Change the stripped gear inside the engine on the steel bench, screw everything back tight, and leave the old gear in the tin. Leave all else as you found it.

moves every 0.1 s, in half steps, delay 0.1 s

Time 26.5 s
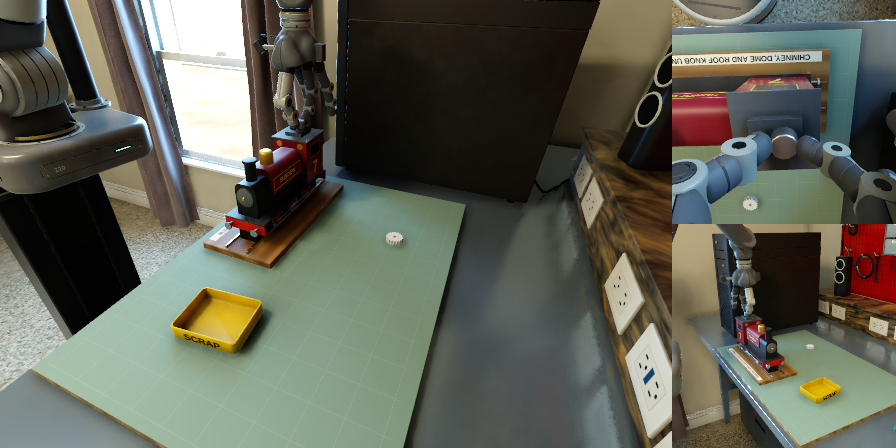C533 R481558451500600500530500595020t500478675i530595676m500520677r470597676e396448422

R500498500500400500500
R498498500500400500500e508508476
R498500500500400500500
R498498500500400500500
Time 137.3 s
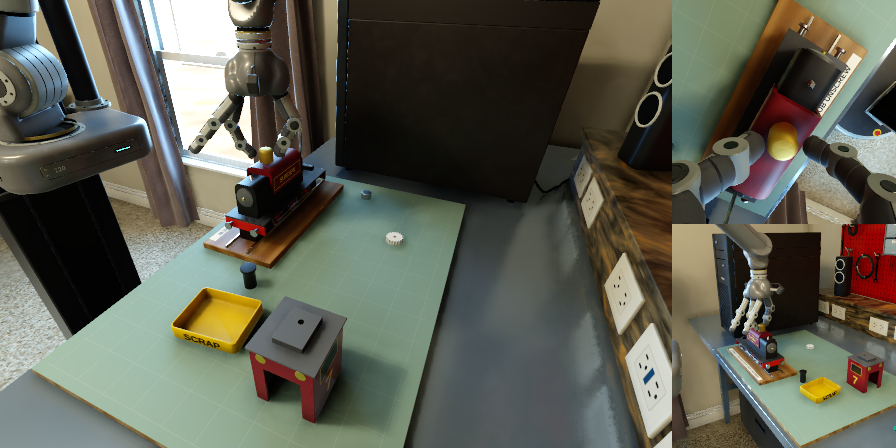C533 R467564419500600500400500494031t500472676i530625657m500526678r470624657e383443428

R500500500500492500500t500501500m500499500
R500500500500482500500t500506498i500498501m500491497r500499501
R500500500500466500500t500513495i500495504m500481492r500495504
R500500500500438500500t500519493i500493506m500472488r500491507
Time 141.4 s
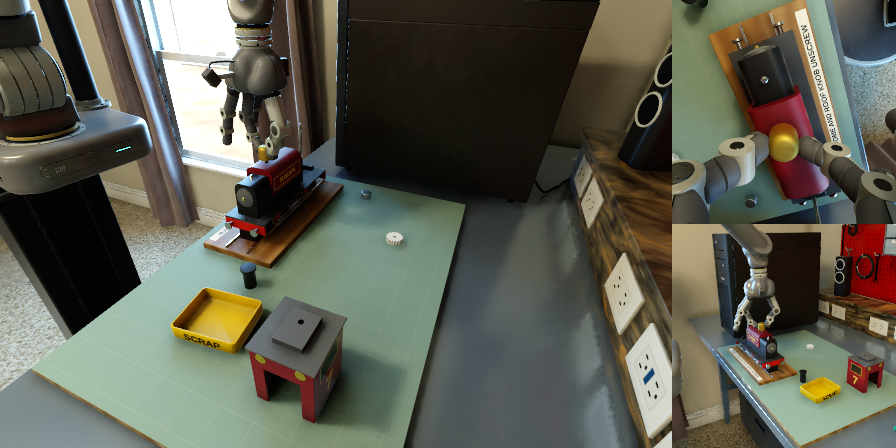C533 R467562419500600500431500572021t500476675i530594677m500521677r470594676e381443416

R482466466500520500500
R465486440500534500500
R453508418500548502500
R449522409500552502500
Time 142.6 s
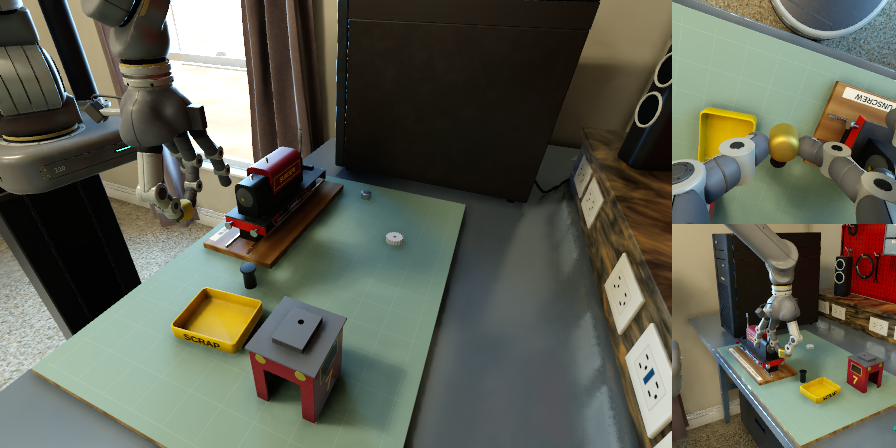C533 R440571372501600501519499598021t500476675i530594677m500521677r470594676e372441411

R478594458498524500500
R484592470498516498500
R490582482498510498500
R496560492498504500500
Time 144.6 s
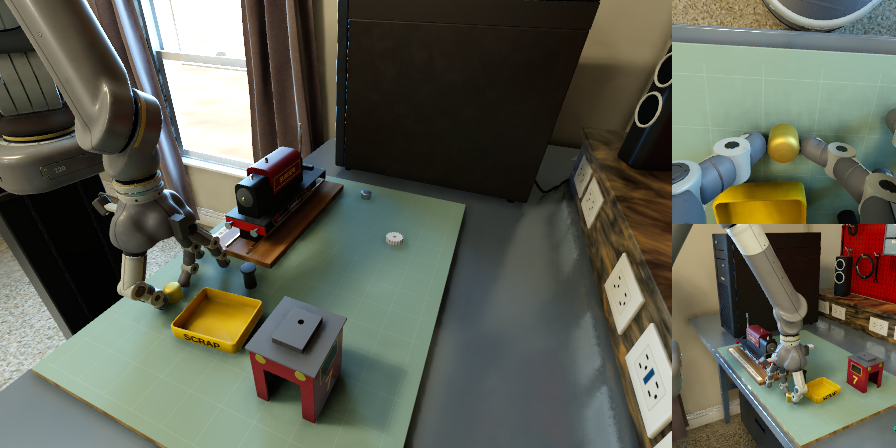C533 R433603361500600500540500591031t500471676i530595676m500525677r470594676e387452392

R500486500t500499500i500520489r500520489
R500474500i500515490m500501500r500519487
R500466500r500513491
R500468500i500505496r500508493
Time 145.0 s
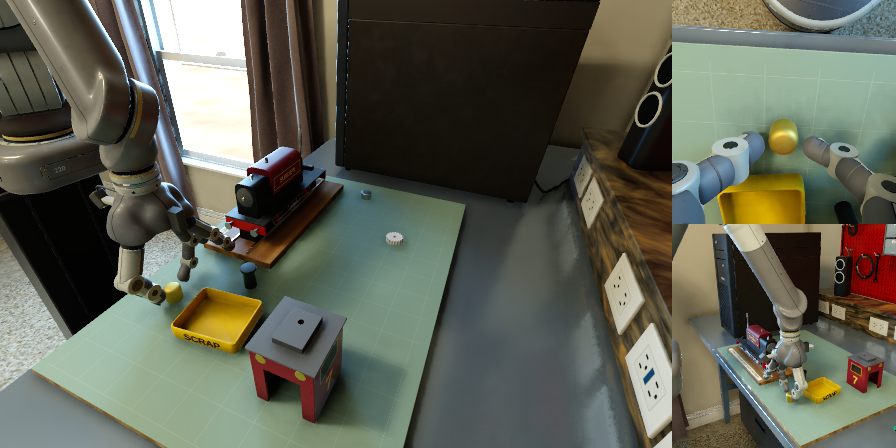C533 R433599361500600500540500591033t500470676i530615665m500527677r470618663e385450394

R500480500t500499500i500505496r500505496
R500494500i500505496
Ri500505496
Ri500505495
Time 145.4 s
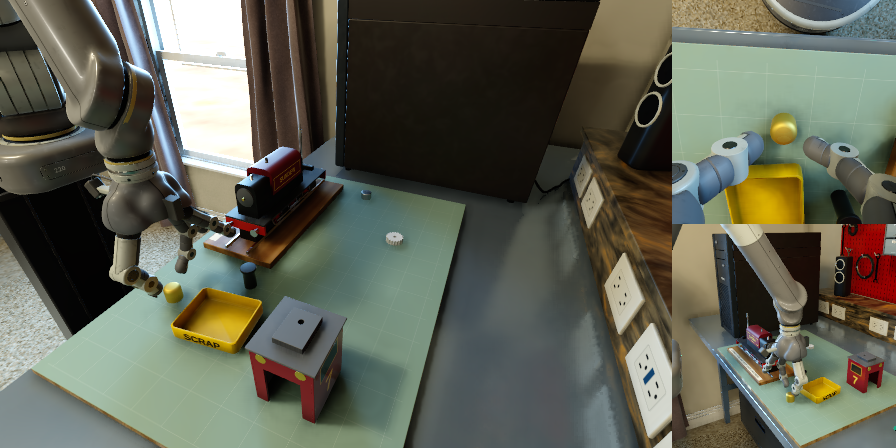C533 R433595361500600500540500591034t500470676i530620661m500527677r470625657e382449396

Rm500501501
Rt500491504i500499501m500510504r500495504
Rt500472507i500494505m500524505r500485511
Rt500450504i500483511m500546503r500478515
Rt500447497i500475514m500548498r500474515
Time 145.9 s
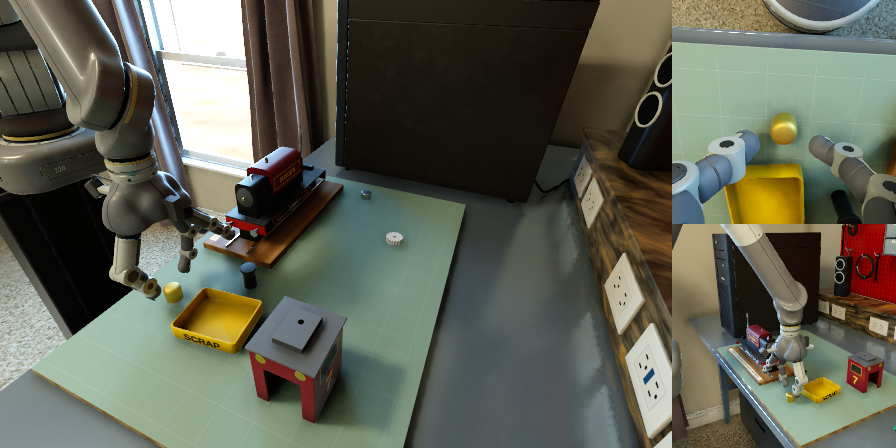C533 R433595361500600500540500591052t500461679i530618663m500537681r470619662e382449396

Rt500463495i500481511m500535496r500479511
Rt500480494i500486506m500521495
Rt500489496
hold
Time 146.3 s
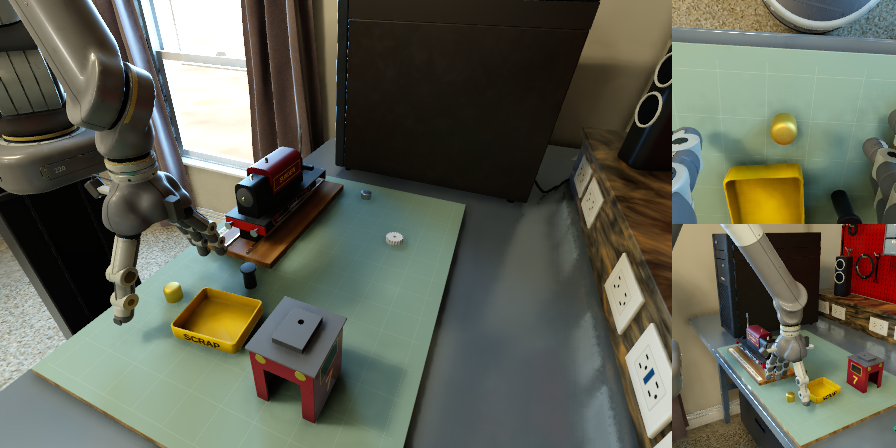C533 R433595361500600500540500591149t500412678i530595677m500585680r470593677e383449396

R500498500t500501498i500495500m500497499r500495500
R500488500t500511499i500487500m500489499r500487500
R500474500i500488500m500489500r500488500
R504458506500496500500t500510500i500488500m500489500r500488500
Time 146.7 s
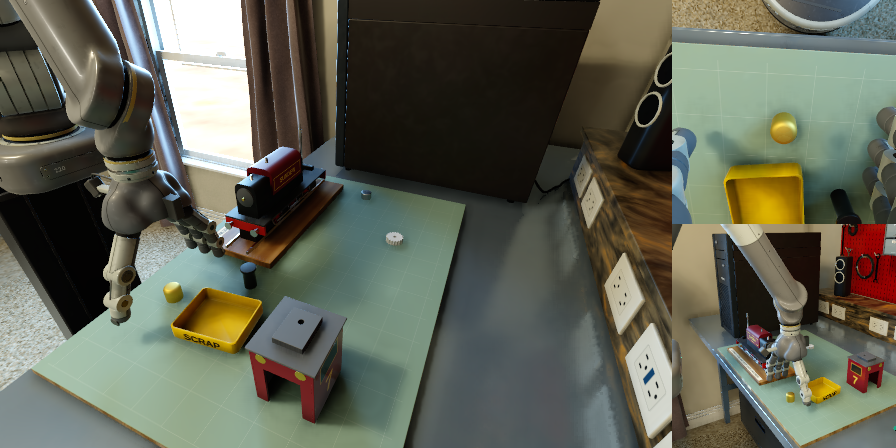C533 R434594361500600500540500591148t500412676i530585678m500584678r470585678e382448397

R508444516500488500500t500508500i500488500m500488500r500488500
R518430534500476500500t500507500i500488500m500488500r500488500
R529422550502464500500t500507500i500488500m500488500r500488500
R535426562502454500500t500507500i500488500m500488500r500488500
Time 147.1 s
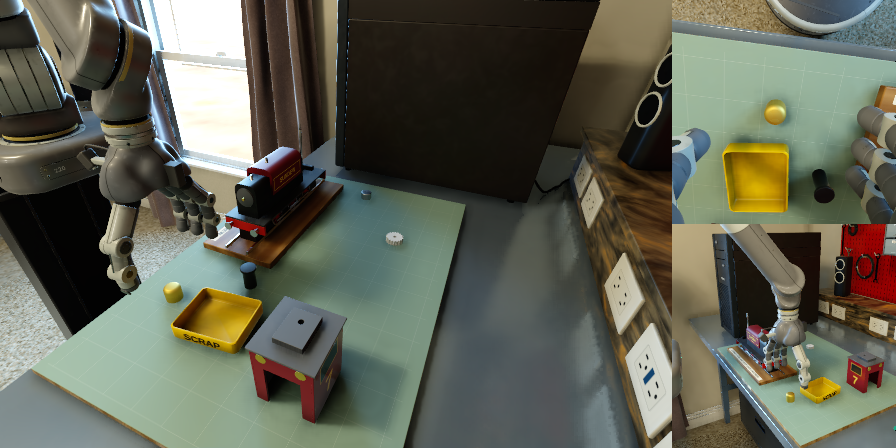C533 R436582365500600499531501595122t500423676i530569678m500569678r470569678e376444404

R539434568500448502500t500508500i500488500m500488500r500488500
R543444576500444502500t500509499i500488500m500488500r500488500
R547454582502442500500t500510499i500490500m500490500r500490500
R547462584502438500500t500510500i500495500m500495500r500495500
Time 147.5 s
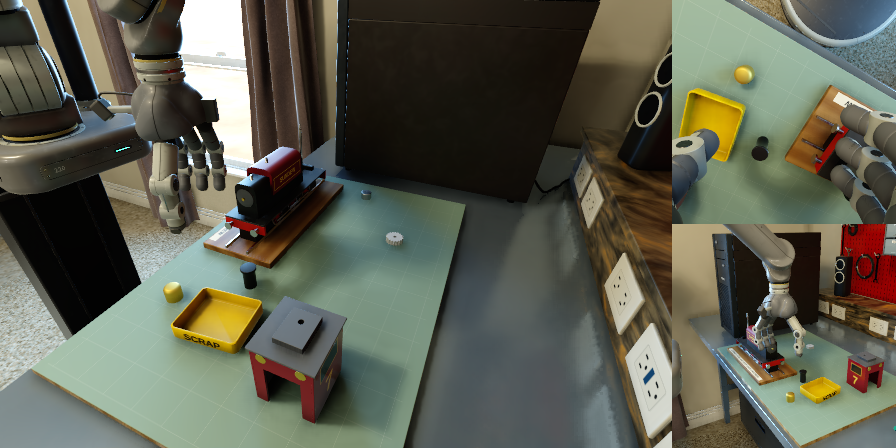C533 R446565382500600499486501599097t500433676i530553678m500553678r470553678e370441415

R547468586500436500500t500511500i500497500m500496500r500496500
R549468585500436500500t500511500i500498500m500498500r500498500
R549468587502438500500t500501500
R549470587502438500500t500509500i500493500m500494500r500494500
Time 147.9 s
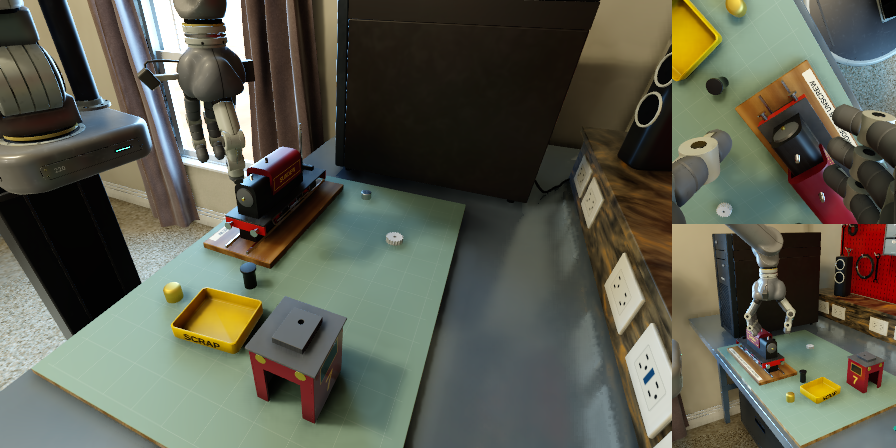C533 R455559399500600499446501584082t500443676i530549678m500549678r470549678e371440418

R547476584500438500500t500505500i500499500m500499500r500499500
R543498576500444500500t500510499i500496499m500496499r500496499
R535522562502456500500t500502500i500503500m500502500r500502500
R520534532502476500500
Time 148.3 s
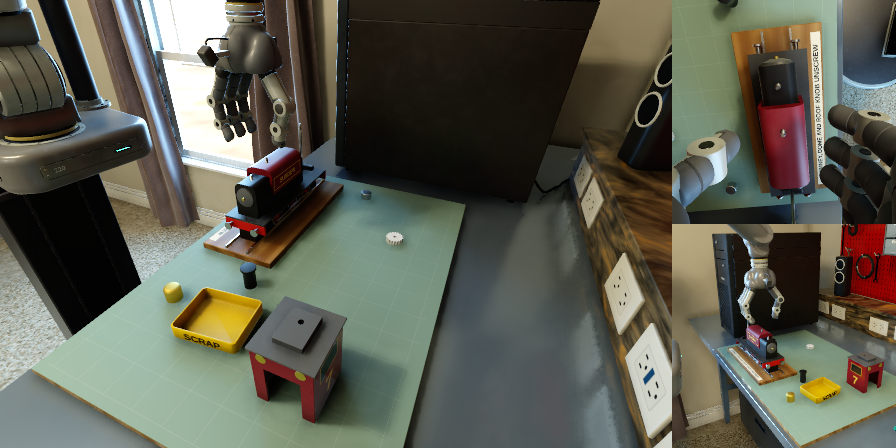C533 R466554417500600499414500550073t500450676i530546678m500546678r470546678e377442417

R506532508
R498518500
Rm500501500r500501500
R500500498
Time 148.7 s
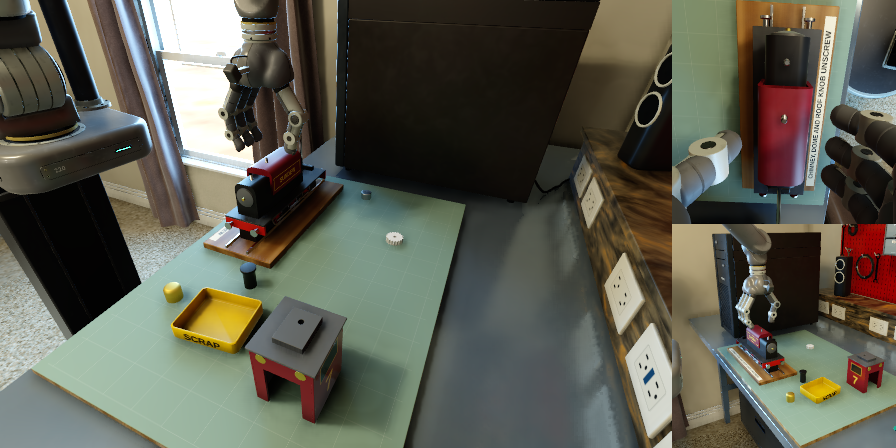C533 R468561422500600500409500541074t500450676i530548678m500547678r470547678e382444415

hold
hold
R498500500500498500500
R500510500
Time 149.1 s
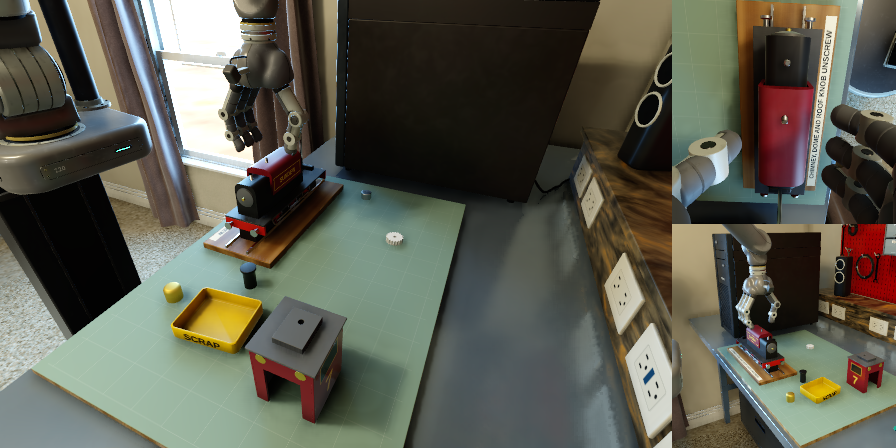C533 R468561421500600500409500541074t500450676i530548678m500548678r470548678e382444415

R500528500
R500546500
R500560500
R500564500
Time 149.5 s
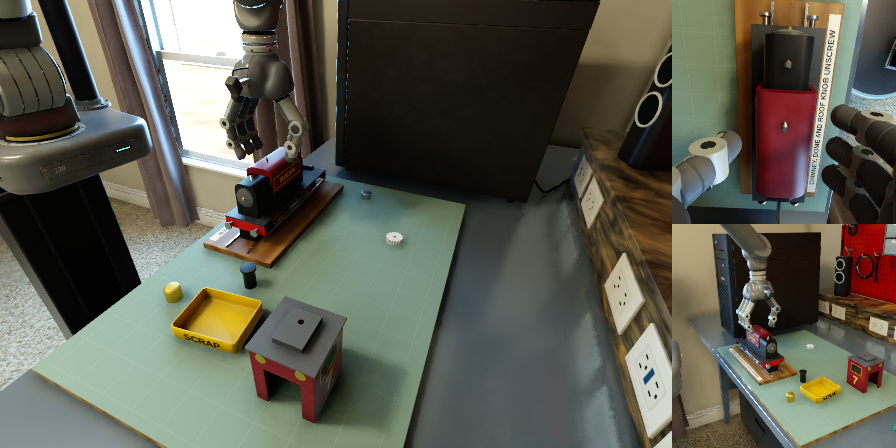C533 R468568421500600500408500540074t500450676i530548678m500548678r470548678e387446412

R500564500
R500554500
R500540500
R498528500
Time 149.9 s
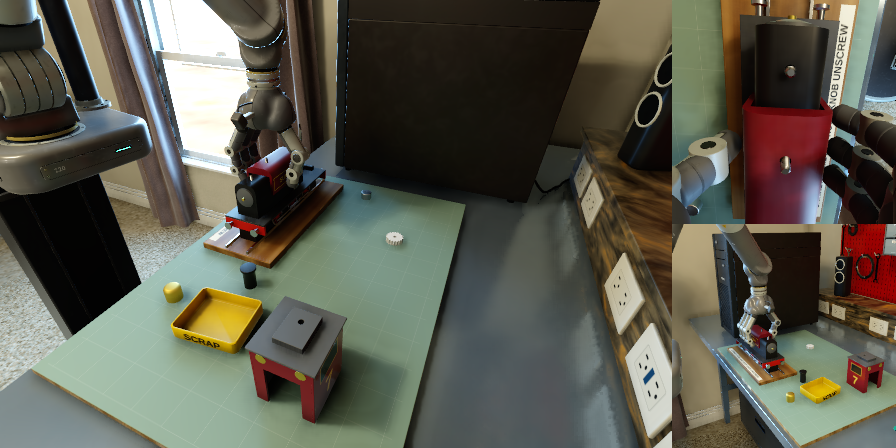C533 R468581421500600500408500540074t500450676i530548678m500548678r470548678e394449409

R498522500
R500514500
R500506500
hold
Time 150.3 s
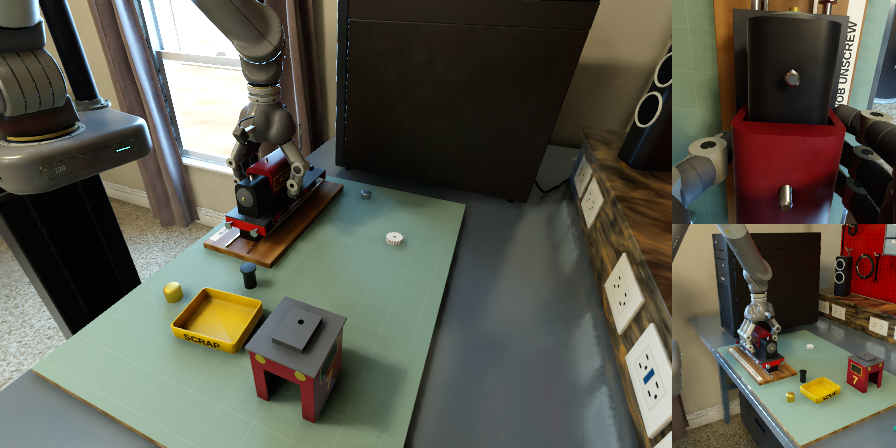C533 R468586421500600500408500540074t500450676i530548678m500548678r470548678e396451408

hold
Rt500508500i500492500m500492500r500492500
Rt500512500i500488500m500488500r500488500
Rt500512500i500488500m500488500r500488500
Rt500512500i500488500m500488500r500488500
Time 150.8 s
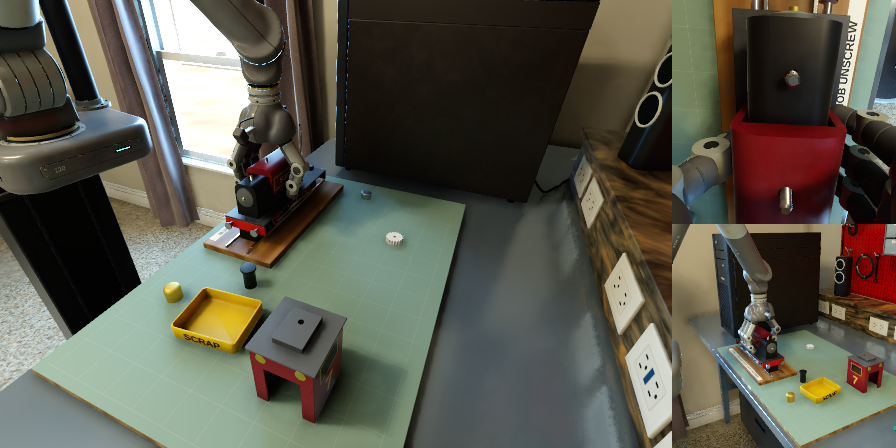C533 R468586421500600500408500540059t500457676i530540678m500540678r470540678e396451408

Rt500507498i500497499m500497499r500497499
Rt500501500i500497500m500497500r500497500
Rt500506498i500497499m500497499r500497499
Rt500514497i500492499m500492499r500492499
Rt500524493i500488497m500488497r500487497
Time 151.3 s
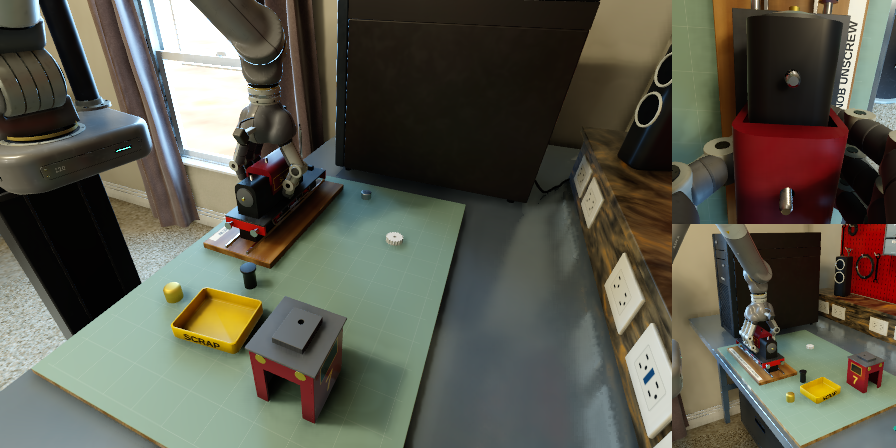C533 R468586421500600500408500540047t500463676i530534678m500534678r470534678e396451408

Rt500525492i500486497m500486497r500486497
R498492500
R498482500t500521494i500488497m500488497r500488497
R498464500t500519494i500489497
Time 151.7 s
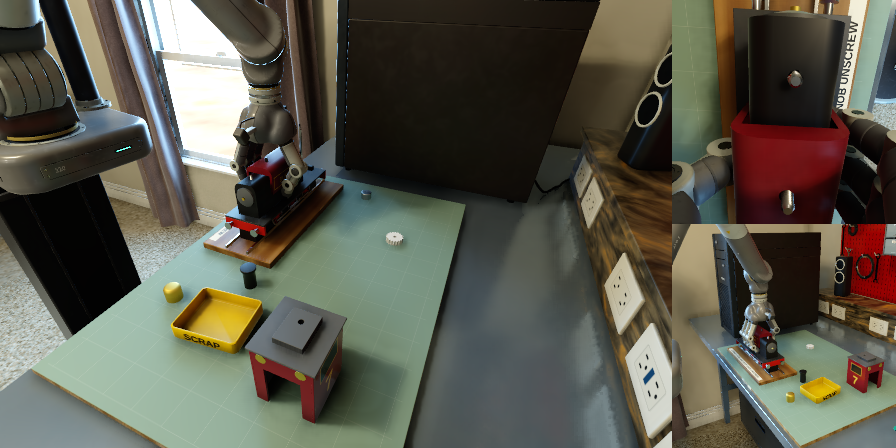C533 R468585421500600500408500540042t500466675i530532678m500532678r470532678e396451408

R498448500t500518495i500490497m500490497r500490497
R498436500t500517496i500490498m500490498r500490498
R498430500t500516496i500491498m500491498
R500428500r500491498
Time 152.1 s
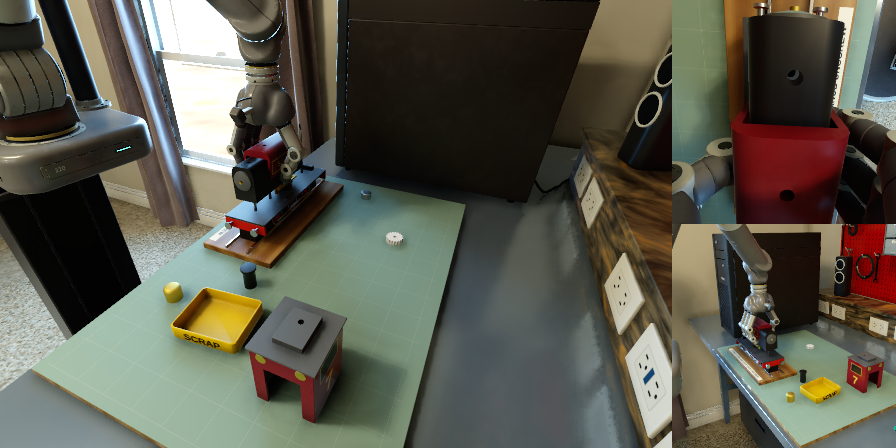C533 R468575421500600500408500540043t500466675i530532678m500532678r470532678e389447411

R500428500t500515496
R512438488500512500500t500514497
R532452466500532500500i500491498m500491498
R549482443500552502500
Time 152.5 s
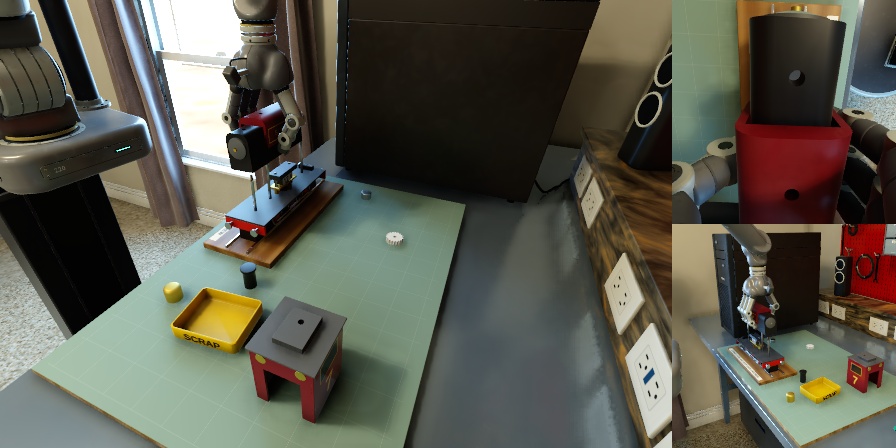C533 R469560421501600500410501544043t500466675i530533678m500533678r470533678e382444414

R559516431500564500500
R563540427500568500500
R561550429500568500500t500513497i500492498m500492498r500492498
R559556431500566498500
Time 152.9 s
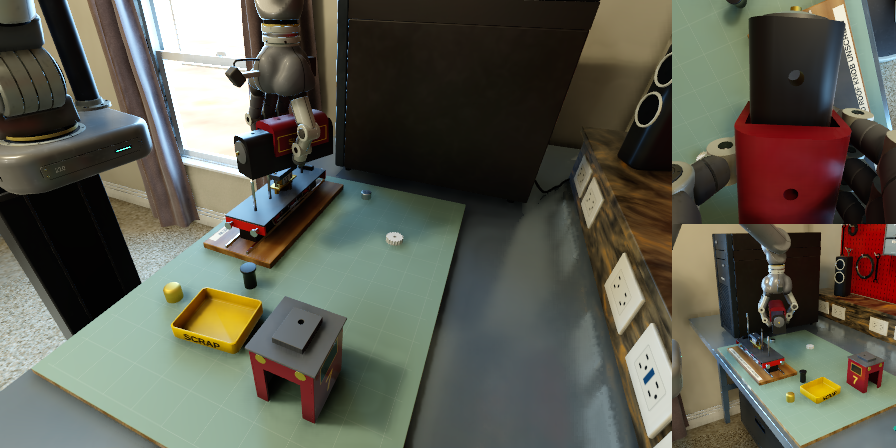C533 R481561406499600500439499579043t500466675i530533678m500533678r470533678e393449408

R559560433500564498500
R557560433498564498500
R557562435498564498500
R557562435498564498500
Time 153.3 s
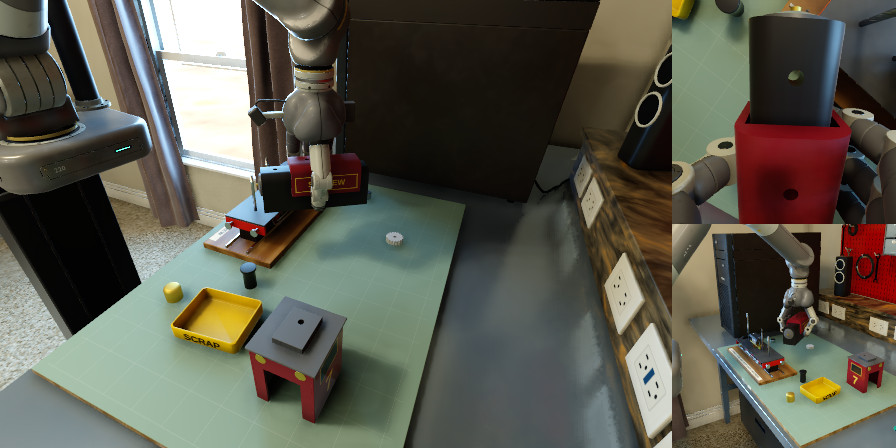C533 R494575391499600500485499599043t500466675i530533678m500533678r470533678e407460401

R557562435498562498500e562562487
R549566443500552498500e556562489
R536572462500538496500e544556488
R520564478498522496500e530542490
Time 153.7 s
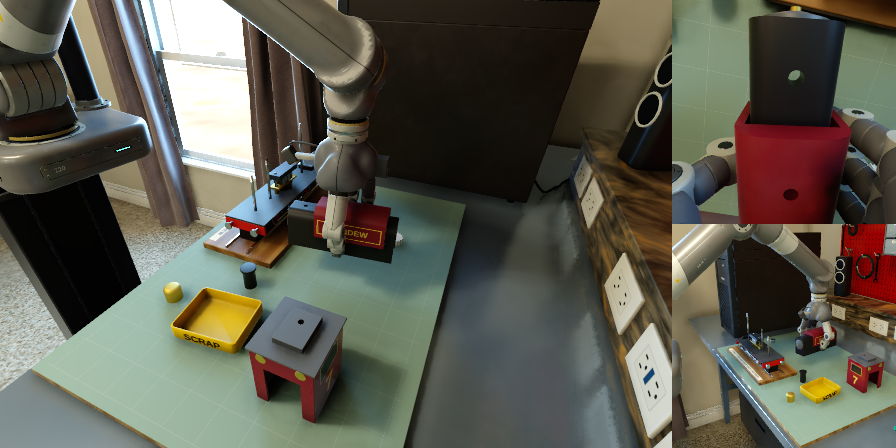C533 R506589377499600501531500595043t500466675i530533678m500533678r470533678e421474397

R508544492498508498500
R502526500
R498520502
R498514500
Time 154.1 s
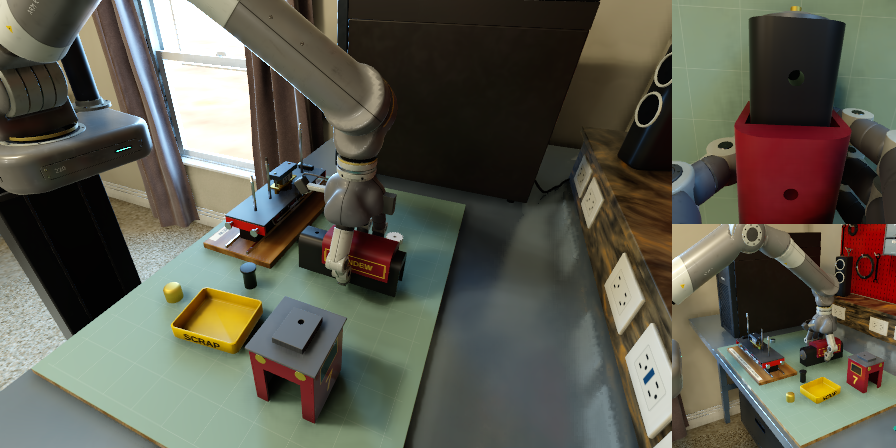C533 R509600374499600500541500591043t500466675i530533678m500533678r470533678e426482395

R500506500
hold
hold
R500502500t500506499i500496499m500496499r500496499
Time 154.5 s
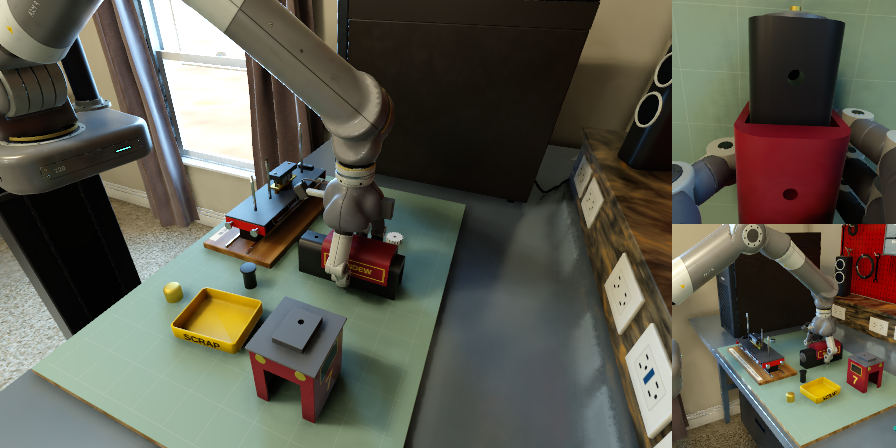C533 R509602374500600500540500592043t500466675i530533678m500533678r470533678e427482395

Rt500501500i500500501m500500501r500499500
Rt500499500i500502500m500502500r500502500
Rt500498500i500503500m500503500r500503500
Rt500497500i500504500m500504500r500504500
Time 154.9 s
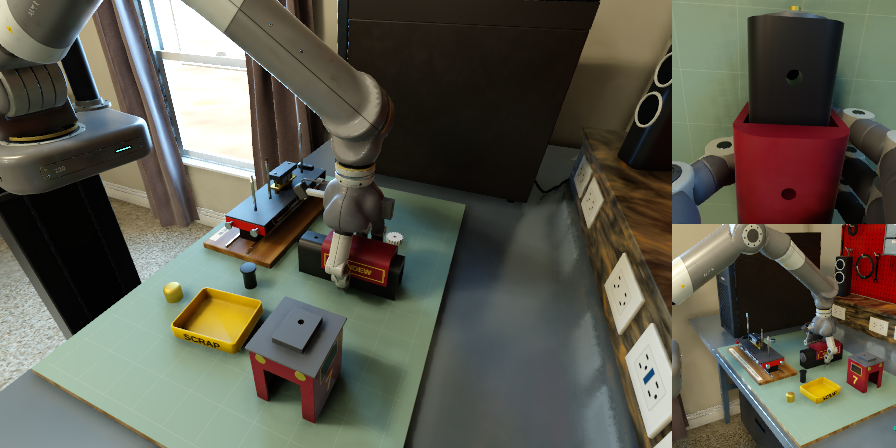C533 R509602374500600500540500592046t500464676i530534679m500534679r470534678e427482395

Rt500492500i500507500m500507500r500508500
Rt500485500i500513500m500513500r500513500
Rt500488500
hold
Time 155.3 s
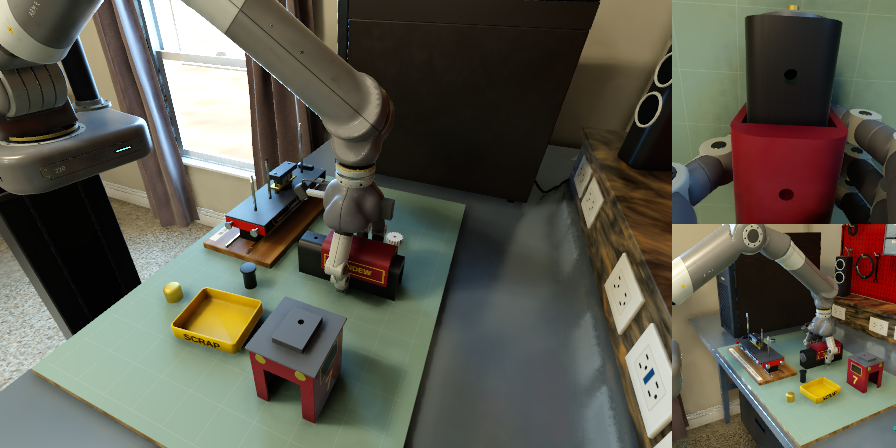C533 R509603374500600500540500592060t500458676i530541679m500541678r470541678e427482395

hold
Ri500501500m500501500r500501500
hold
R500490500
R500472500
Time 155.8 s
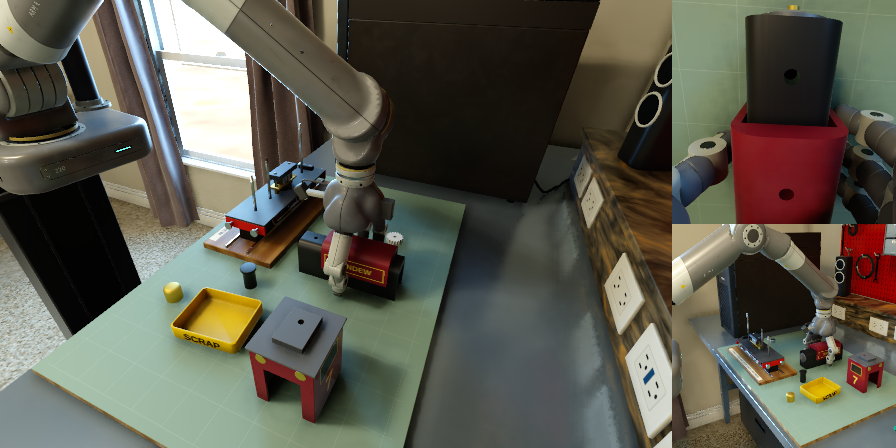C533 R509603374500600500540500592075t500450676i530548678m500548678r470548678e427482395

R500448500
R500426500
R498422500
R498436500
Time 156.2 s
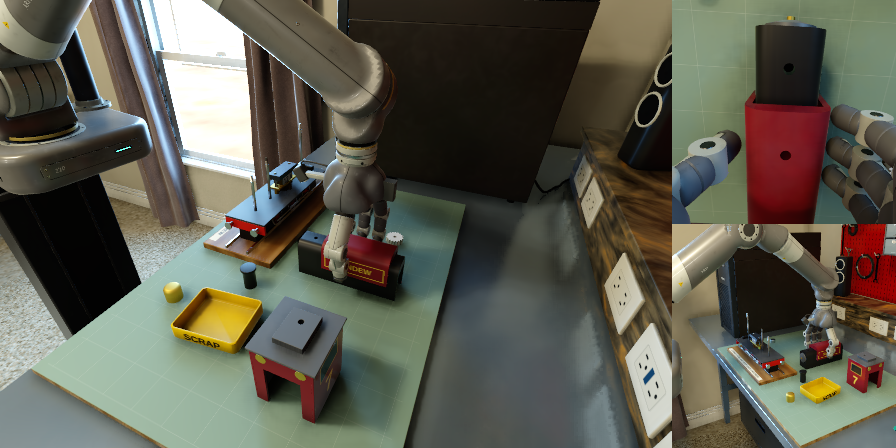C533 R509592374500600500540500592075t500450676i530548678m500548678r470548678e423477396

R500460500
R500484500
hold
hold
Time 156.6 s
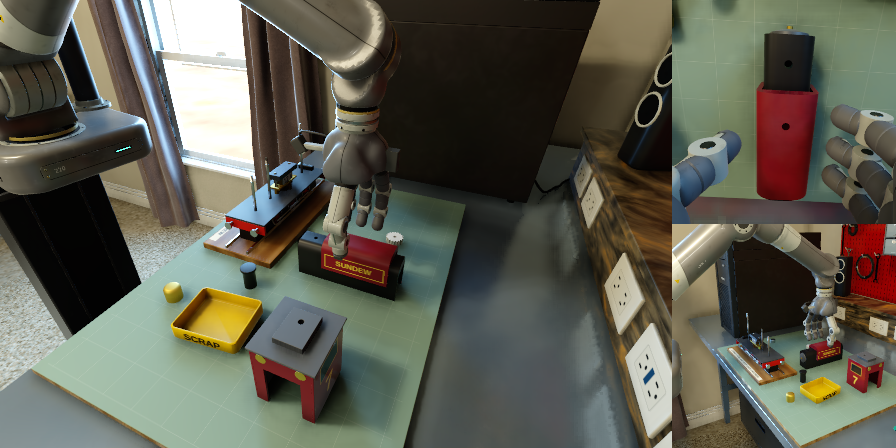C533 R508582374500600500540500592075t500450676i530548678m500548678r470548678e421474398

hold
Rt500493502i500511501m500506501r500511501
Rt500481504i500531500m500520503r500531500
Rt500465502i500551494m500531502r500552494
Rt500467499i500556484m500531499r500556484
Rt500475497i500542482m500524497r500542482
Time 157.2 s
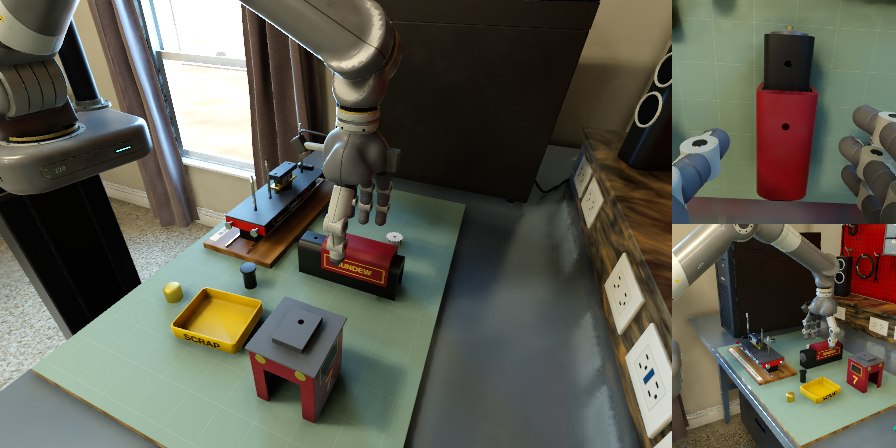C533 R508582374500600500540500592110t500433680i530577679m500566681r470577679e421474398

Ri500522487r500521488
Rt500493498i500512492r500512492
Ri500508494r500508493
R500498500t500502499i500506495m500496500
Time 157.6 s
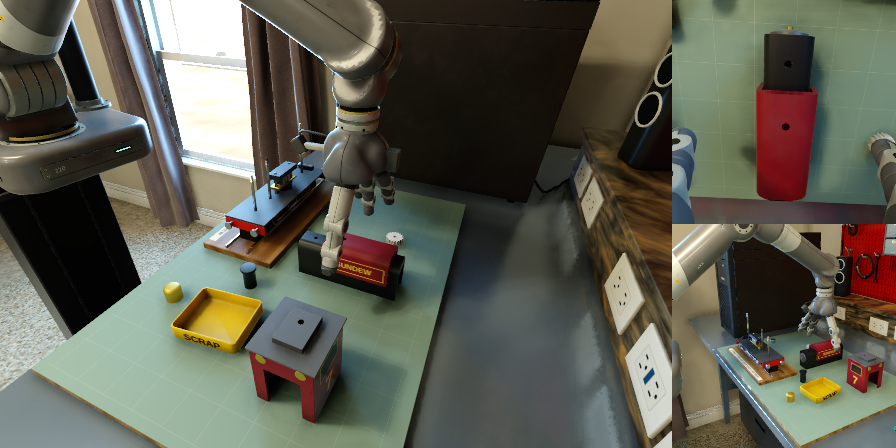C533 R508582374500600500540500592152t500409677i530619662m500590678r470619662e421474397

R500488500t500511500m500488500
R500474502500502500500
R492460512500510500500t500510499m500490499
R482450526500520500500t500508499m500490499
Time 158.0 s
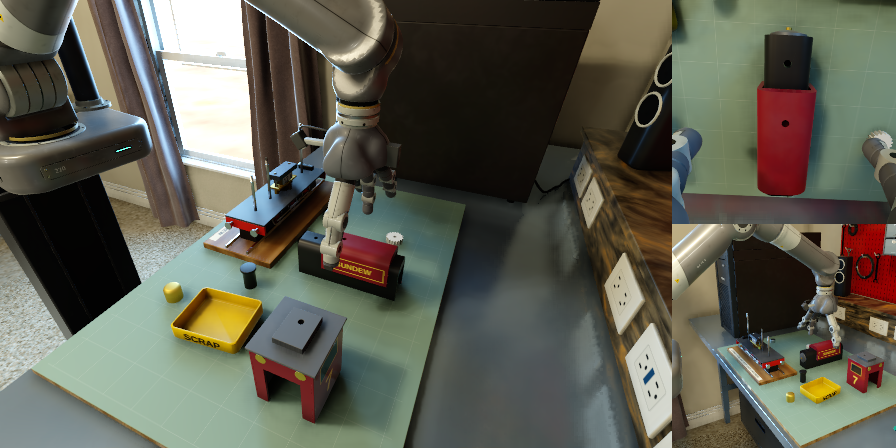C533 R509579374500600500541500591140t500417677i530622659m500580679r470624657e420473398

R467450550500540500500t500507499m500489499
R453460573502558500500t500507500m500489500
R447466585502566500500t500507500m500488500
R443468585500568500500t500507500m500487500
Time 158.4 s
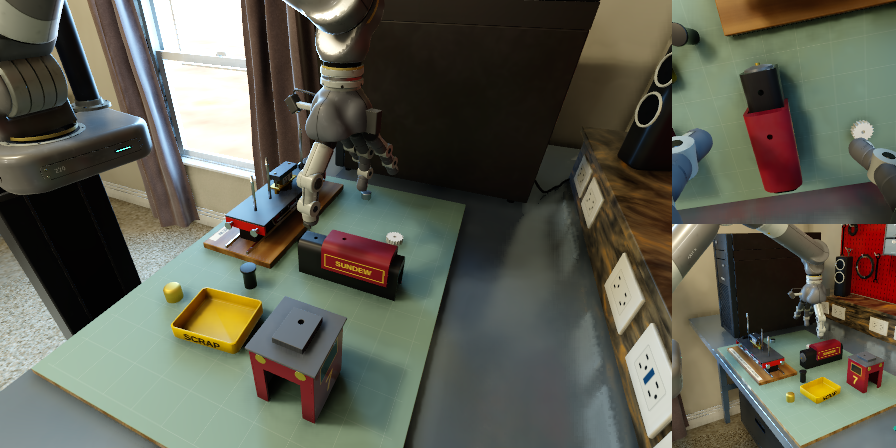C533 R500568388501600501571499571116t500426676i530622659m500566678r470624657e410459409

R443470587500568500500t500508500m500488500
R443472587502568500500t500508499m500488500
R445474587502570500500t500509499m500488500
R445476587502570500500t500509500m500488500
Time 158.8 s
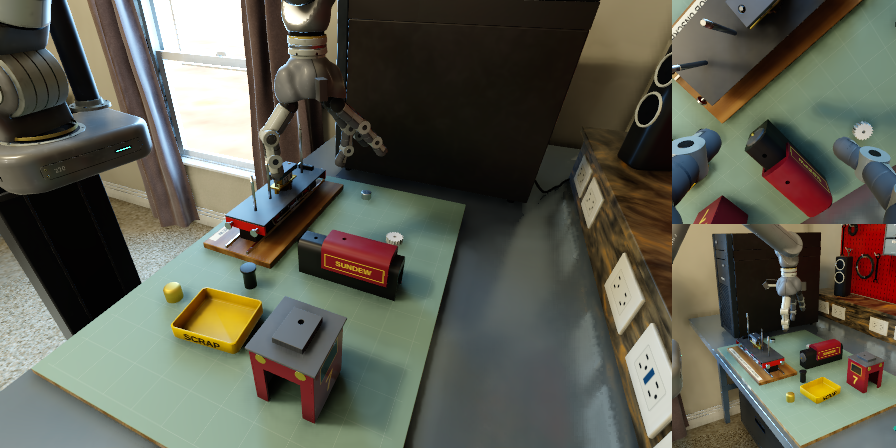C533 R490563405502600500595498532096t500433676i530622659m500553678r470624657e400451418

R445486589502570500500t500510500m500488500
R445500585500568502500t500510500m500488500
R455526570500556502500t500510500m500495500
R467548552502542500500t500511500m500495500
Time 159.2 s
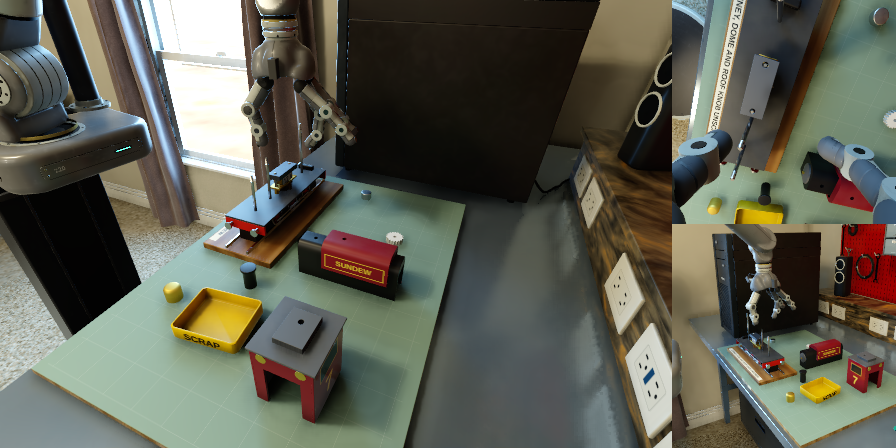C533 R477560424503600499598497478072t500444676i530622659m500539678r470624657e388445427

R484548526502522500500t500512500m500497500
R496536508t500512500
R500520500t500512500m500498500
R500504500500500500500t500502500i500502498m500494499r500499501
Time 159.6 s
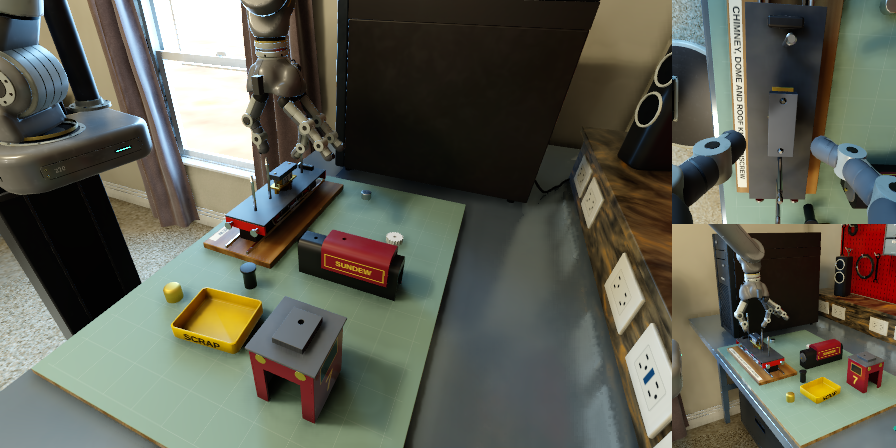C533 R473569431502600499591497459055t500456676i530622659m500534678r470624657e389445429

R498498500t500509498i500499500m500482495r500497503
Rt500502500i500503498m500498500r500500501
R500504500t500511498i500501499m500491498r500497503
R500522500t500501501i500505496m500510503r500501499
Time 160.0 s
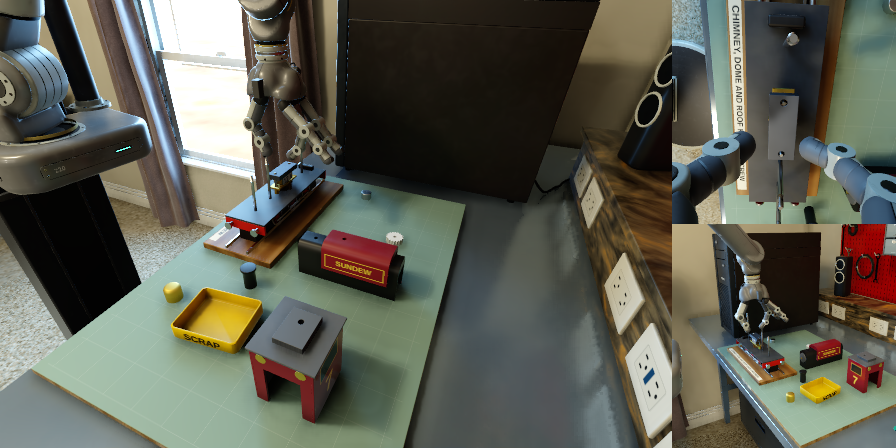C533 R473570431502600499591497459036t500464675i530619662m500523675r470623658e389445429

R498544500i500505496r500501499
R500550500m500509502
R500544500i500503497
R500536500
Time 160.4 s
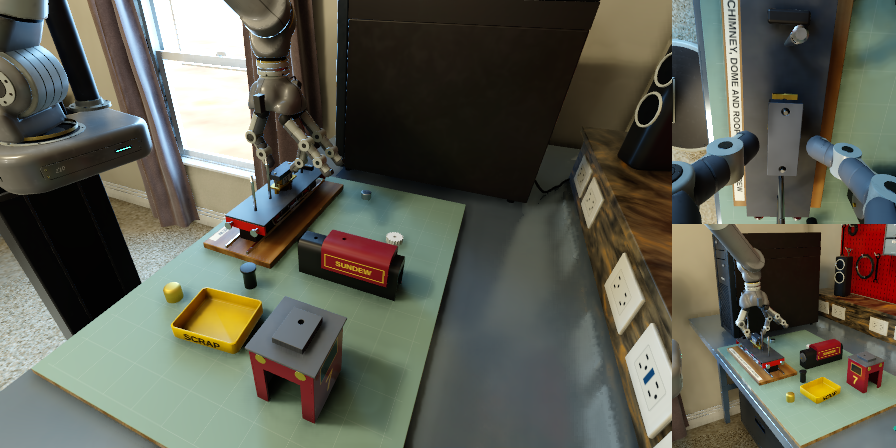C533 R473578431502600499591498459042t500466676i530624658m500531678r470624657e394447430

R500526500
hold
R498502500
hold
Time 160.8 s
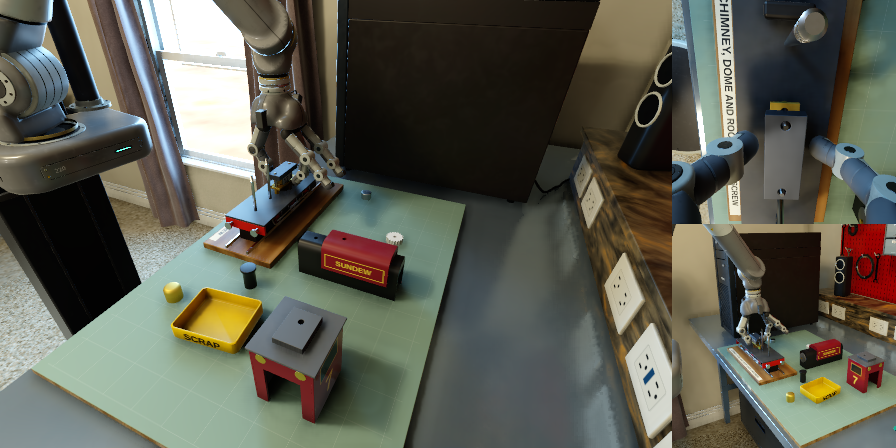C533 R473584431502600499591498459044t500465676i530625657m500532678r470624657e397449430

R500500500
Rt500505500m500495500
Rt500512500m500488500
Rt500512500m500488500
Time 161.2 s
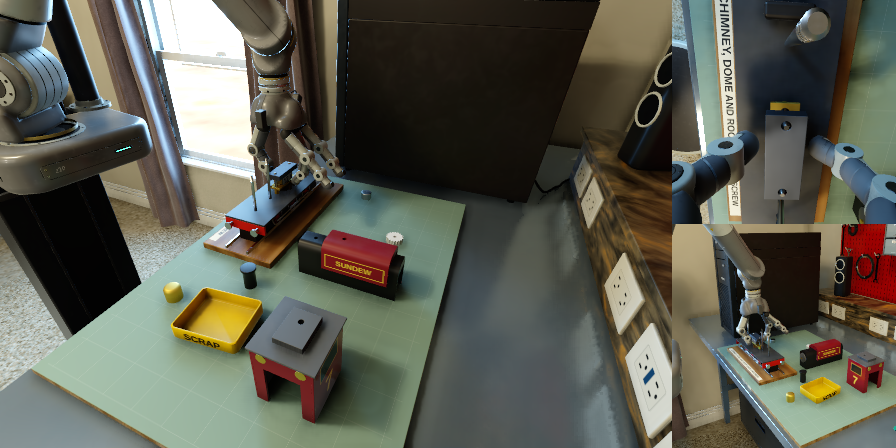C533 R473584432502600499591497459040t500467676i530625657m500530678r470624657e397449430

Rt500504499i500499501m500494498r500499501
Rt500512496i500494505m500483494r500495504
Rt500520492i500493506m500471487r500493506
Rt500525490i500493506m500465484r500492506
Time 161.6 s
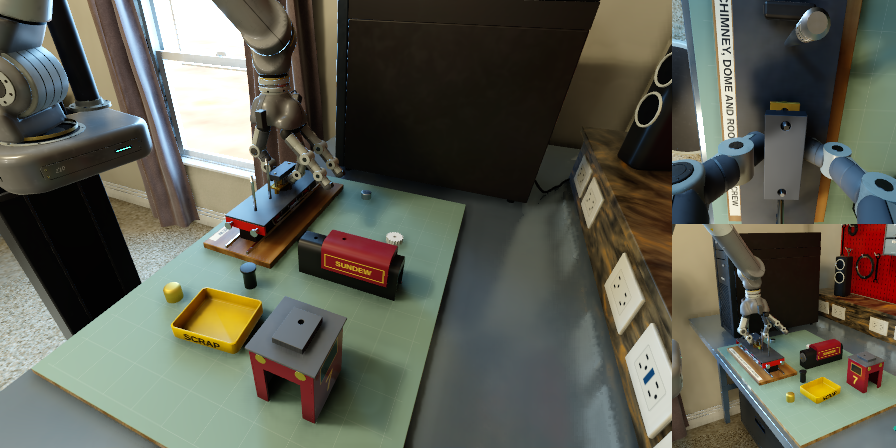C533 R473584431502600499591497459020t500476675i530621660m500520677r470621660e397449430

Ri500492506m500466483r500492506
R500496500i500492506r500492506
R500484500t500522491i500492506m500467485r500492505
R500470500t500521491i500492505m500468485r500492505
